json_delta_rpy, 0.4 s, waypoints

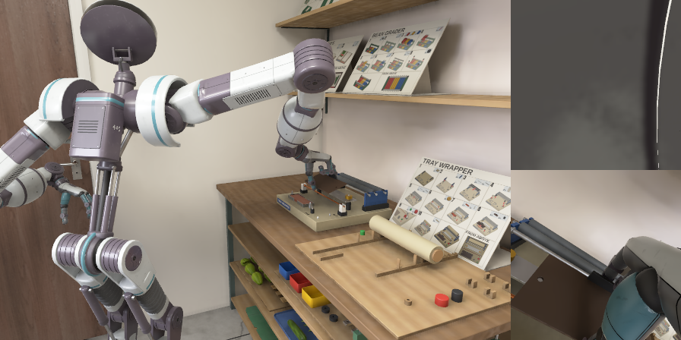R 456 -670 981, 18 -26 -95, 55 -77 32, 56, tips 21 5 153, 21 109 154, 9 55 79. L 154 340 845, -37 -28 -89, -25 95 -19, 93, tips 21 -1 153, 30 -115 154, 6 -115 154. Base. Camera -1045 -809 1397, 93 27 -24, 28 -96 -2

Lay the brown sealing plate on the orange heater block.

{"right": {"position": {"x": 45.3, "y": 90.5, "z": -36.8}, "rotation": {"roll": 11.4, "pitch": 8.2, "yaw": 1.5}, "grip": 0.35, "thumb": {"thumb_x": 1.5, "thumb_y": 31.7, "thumb_z": -2.1}, "index": {"index_x": 3.1, "index_y": -31.6, "index_z": -3.0}, "middle": {"middle_x": 0.0, "middle_y": 0.0, "middle_z": -0.1}}, "left": {"position": {"x": -0.1, "y": 0.2, "z": 0.0}, "rotation": {"roll": -0.1, "pitch": 0.0, "yaw": 0.0}, "thumb": {"thumb_x": 0.2, "thumb_y": -0.3, "thumb_z": -0.4}, "index": {"index_x": -0.1, "index_y": 0.3, "index_z": -0.3}, "middle": {"middle_x": 0.0, "middle_y": -0.2, "middle_z": 0.0}}}
